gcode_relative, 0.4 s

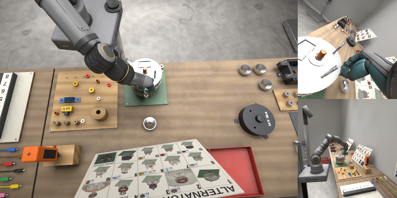R 406 374 140, -2 7 -100, 11 99 7, 2, tips 13 29 104, 20 43 105, 6 45 105. Base. Camera 642 403 674, -35 -2 -94, -10 100 1

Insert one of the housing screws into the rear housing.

G91 G1 X0.0 Y0.0 Z0.0 A0.0 B0.0 C0.0 S8.3
M100 (thumb) -0.1 -5.3 0.7
M100 (index) 0.5 2.8 -0.1
M100 (middle) 0.1 5.0 0.7
